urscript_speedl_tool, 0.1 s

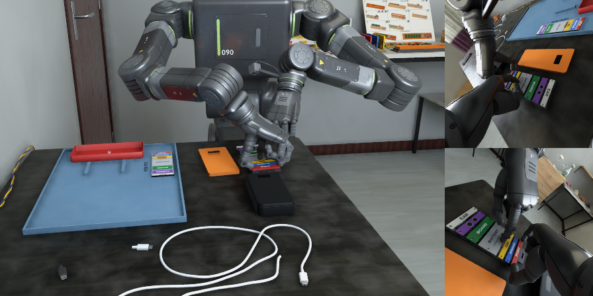R 93 402 955, 0 100 0, 97 0 23, 36, tips 15 12 111, 15 82 111, 6 44 70, -10 41 63, -21 40 57. L 123 391 1055, 0 100 4, 40 -3 92, 0, tips 33 -78 94, 29 -111 121, 6 -41 64, -10 -37 59, -22 -37 55. Base. Camera 1161, 0 35 94, 100 1 0

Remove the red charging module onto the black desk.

speedl(in_tool([0.000, 0.000, 0.000, 0.00, 0.00, 0.00]), a=5) # right
rq_move(199) # right
set_thumb([0.000, 0.000, 0.000]) # right
set_index([0.000, 0.000, 0.000]) # right
set_middle([0.000, 0.000, -0.009]) # right
set_ring([0.000, 0.000, 0.000]) # right
set_little([0.000, 0.000, 0.000]) # right
speedl(in_tool([0.000, 0.000, 0.000, 0.00, 0.00, 0.00]), a=5) # left
rq_move(255) # left
set_thumb([0.000, 0.000, 0.000]) # left
set_index([-0.002, 0.015, 0.009]) # left
set_middle([0.000, 0.000, 0.000]) # left
set_ring([0.000, 0.000, 0.000]) # left
set_little([0.000, 0.000, 0.000]) # left
set_base([0.000, 0.000, 0.00])
